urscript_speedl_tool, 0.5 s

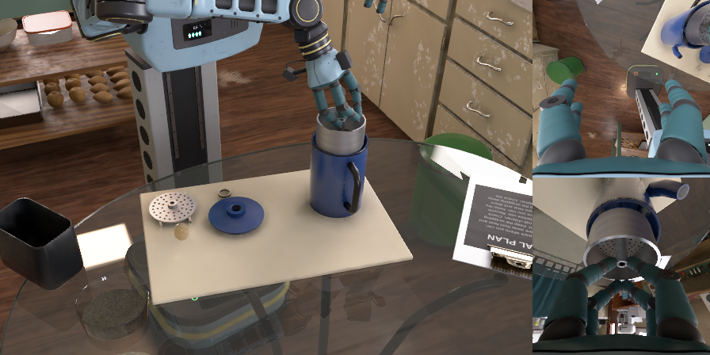R 152 627 1021, 43 88 -21, 45 0 89, 11, tips 19 -13 131, 19 15 132, -19 7 131, -19 -5 131. L 271 481 1249, 0 100 0, -82 0 -57, 112, tips 19 66 131, 19 -66 131, -19 -66 131, -19 66 131. Camera 1614, 0 60 80, 100 0 0

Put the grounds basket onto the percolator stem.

speedl(in_tool([0.005, -0.001, 0.007, 0.00, 0.00, 0.00]), a=5) # right
rq_move(255) # right
set_thumb([0.000, 0.000, 0.000]) # right
set_index([0.000, 0.000, 0.000]) # right
set_middle([0.000, 0.000, 0.000]) # right
set_ring([0.000, 0.000, 0.000]) # right
speedl(in_tool([0.000, 0.000, 0.000, 0.00, 0.00, 0.00]), a=5) # left
rq_move(0) # left
set_thumb([0.000, 0.000, 0.000]) # left
set_index([0.000, 0.000, 0.000]) # left
set_middle([0.000, 0.000, 0.000]) # left
set_ring([0.000, 0.000, 0.000]) # left
